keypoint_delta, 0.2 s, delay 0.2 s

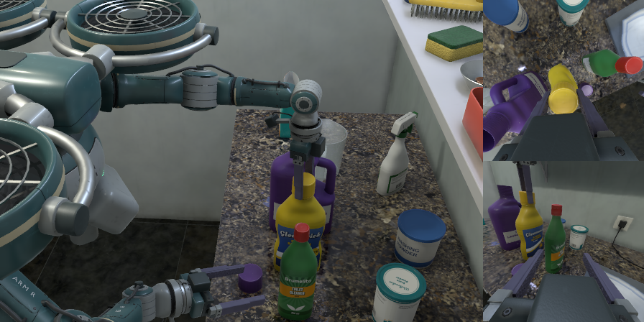R 12 815 708, 87 26 43, 44 -1 -90, 80. L 142 741 933, 4 100 -2, -46 0 -89, 52. Camera 1007, 0 58 81, 100 0 0

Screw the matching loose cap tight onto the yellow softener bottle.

R503471505464500527494500546 L471449472519499502486499499
